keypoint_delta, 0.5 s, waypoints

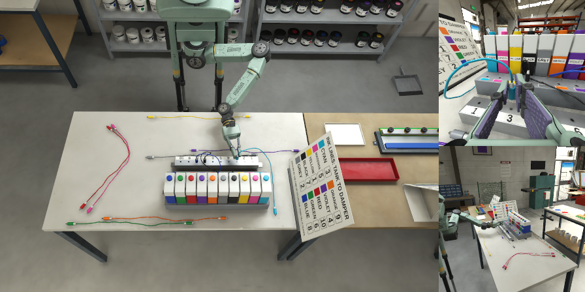R 123 1335 744, 22 11 -97, -98 0 -22, 12. Base. Camera 1434, 2 86 51, 100 -3 0

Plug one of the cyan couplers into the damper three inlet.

R501499501488500496512500502 B500500500
